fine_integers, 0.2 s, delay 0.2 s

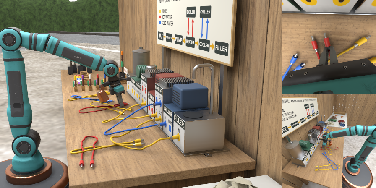R 610 -81 20, 25 5 -97, 19 -98 0, 8. Base. Camera 144 -1854 536, 31 92 -24, 95 -32 -1
60970,-8122,1998,-30733,-2966,-4001,776,0,0,0

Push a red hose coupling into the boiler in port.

60726,-8726,4192,-30753,-2835,-4060,28,13,3,3
